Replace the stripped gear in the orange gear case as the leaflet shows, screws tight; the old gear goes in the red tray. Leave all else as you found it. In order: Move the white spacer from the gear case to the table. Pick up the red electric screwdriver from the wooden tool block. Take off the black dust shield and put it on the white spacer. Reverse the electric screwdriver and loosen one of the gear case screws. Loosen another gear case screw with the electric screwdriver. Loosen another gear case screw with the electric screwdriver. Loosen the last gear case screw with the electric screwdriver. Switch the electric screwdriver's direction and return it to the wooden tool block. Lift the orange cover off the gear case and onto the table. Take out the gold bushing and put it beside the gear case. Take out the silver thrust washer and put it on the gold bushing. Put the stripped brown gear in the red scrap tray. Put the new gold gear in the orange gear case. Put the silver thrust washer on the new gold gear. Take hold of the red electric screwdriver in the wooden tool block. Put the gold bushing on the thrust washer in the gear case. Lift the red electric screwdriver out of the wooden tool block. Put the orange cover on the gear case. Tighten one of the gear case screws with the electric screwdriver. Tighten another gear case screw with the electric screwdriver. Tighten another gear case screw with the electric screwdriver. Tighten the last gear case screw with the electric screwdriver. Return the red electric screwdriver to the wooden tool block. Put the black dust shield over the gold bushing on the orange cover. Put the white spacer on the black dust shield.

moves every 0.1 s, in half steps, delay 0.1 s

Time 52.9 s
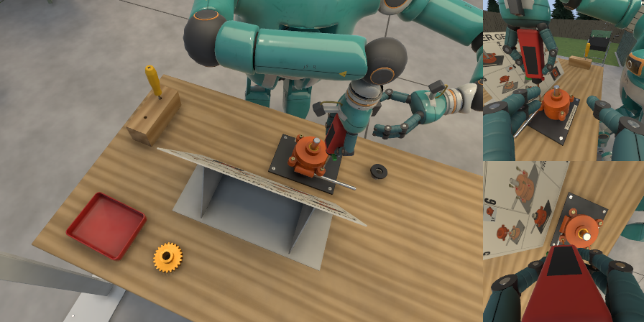C560 R559633339502600502495498600035t500474645i512527647m488526646e486582359 L586632358405531496496500600070t500544645i512458646m488457647e682620423

R500464500 L482504450
R502468498498498502500 L475502433
R502488498499498504500 L471502427
L474502437
L482502454500498498500
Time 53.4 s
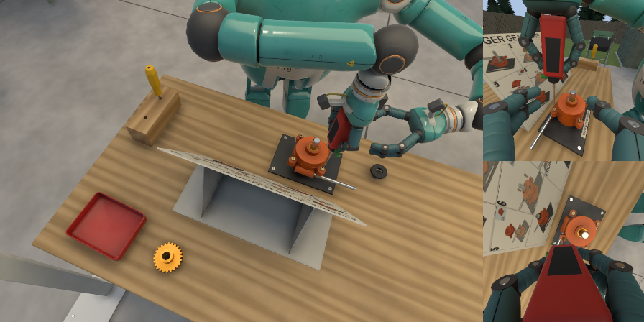C560 R559628338500600501495499600035t500474645i512527647m488526646e487579360 L580632343405531497497500600070t500544645i512458646m488457647e676625410

L491502477
hold
hold
hold
hold
